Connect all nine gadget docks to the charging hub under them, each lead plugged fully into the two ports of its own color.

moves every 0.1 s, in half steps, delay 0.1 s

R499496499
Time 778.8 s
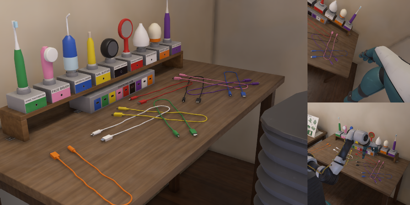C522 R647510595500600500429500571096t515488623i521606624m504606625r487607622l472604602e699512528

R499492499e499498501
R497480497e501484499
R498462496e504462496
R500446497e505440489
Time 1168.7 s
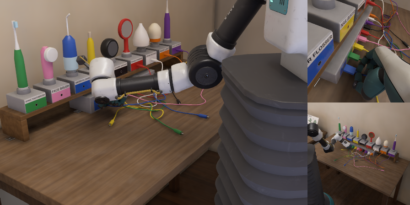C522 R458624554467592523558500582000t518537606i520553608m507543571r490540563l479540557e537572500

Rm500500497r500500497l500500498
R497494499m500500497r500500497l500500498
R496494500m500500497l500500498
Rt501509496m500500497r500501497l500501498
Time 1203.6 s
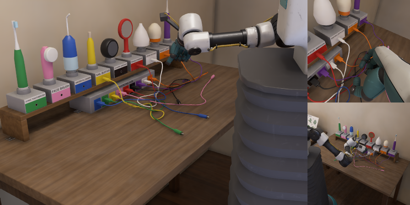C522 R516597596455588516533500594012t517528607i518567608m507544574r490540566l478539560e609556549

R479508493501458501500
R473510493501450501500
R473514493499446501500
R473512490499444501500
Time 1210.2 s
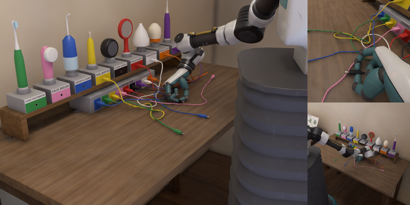C522 R523631577515585450404500470000t518534606i526554609m507544564r491540557l479540552e579553553

R500498500
R497496508
R497496511t501508495i495490494m500500501r500501500
R497496506t501503499i494497497m500499504r500500503l500500501
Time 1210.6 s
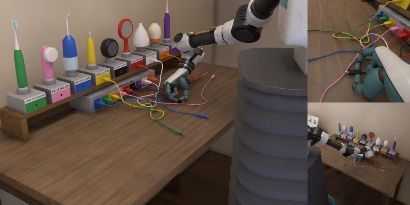C522 R523630578515585450404500471000t517534607i525554609m507545563r490541557l478541551e575552553

Rt500497500i493507499m500498508r500499504l500499503
Rt500493500i494511499m500500507r500499507l501498507
Rt500492500i497512499m499500506l500499505
Rt499493501i498508500m499501505r500500504l500499504
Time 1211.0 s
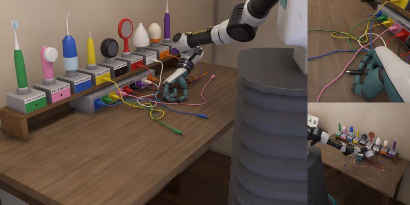C522 R523631579515585450404500471010t518529606i518564607m507544571r490540563l479539557e574552553

Rt499495500i499503500r500500502l500500504
Rm500500502r500500502l501500504
Rl501500504
Rt500504499i501496499m500500499l500501500
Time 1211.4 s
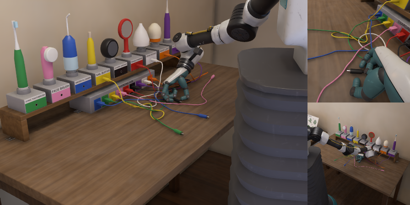C522 R523631579515586450404500471016t517525606i517568607m506544574r490540565l479539560e574552553

Rt500509498i501493497m500500497r500500497l500500498
R500492494t501511497i502491496
R501490493t500499501i499502501m500500502r500500501l499500500
R503488494m500500502r500500502l500500501
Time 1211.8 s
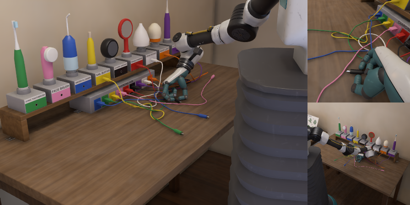C522 R522630579515586450404500470004t518533604i519561605m506543572r490540564l479539558e575552554

R503486494m500500502
Rm500500501r500500501
hold
hold
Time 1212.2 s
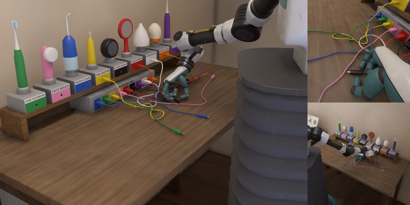C522 R523629579515585450404500470012t517527606i517566608m506543574r490540566l479539560e577552554

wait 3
R501494496
hold
hold
R501494496507492501500
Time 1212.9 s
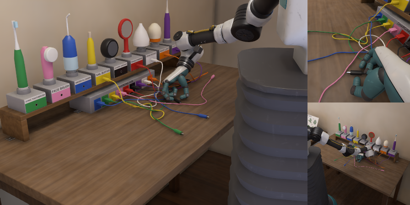C522 R523629579515585450404500470013t517527606i517567608m506543574r490540566l479539560e577552554

R500496494511484503500
R499496493513480504500
R499498493511480506500
R500502494510484504500
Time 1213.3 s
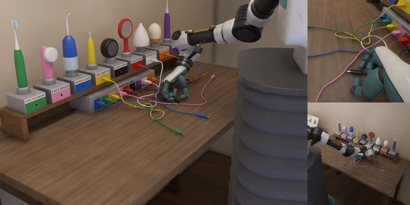C522 R522629579518588457407500462013t517527606i517567608m506543574r490540566l479539560e578552554

R500504494506490503500
R500502494
R501498496501498501500
hold
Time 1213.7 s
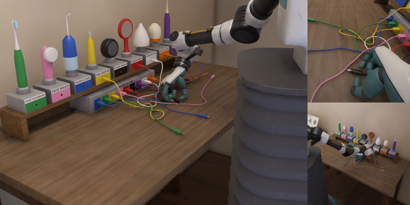C522 R522631578519591462411500455013t517527606i517567608m506543574r490540566l479539560e576553553

hold
Rt500505500i500495500
hold
hold
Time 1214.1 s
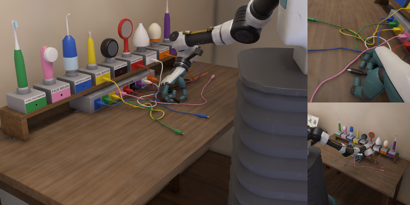C522 R522631578519591463411500454012t517528606i517566608m506543574r490540566l479539560e577553553

Ri501495500
Rt500501500i501495500
Rt500501500i501495500
Rt500503500i500495500
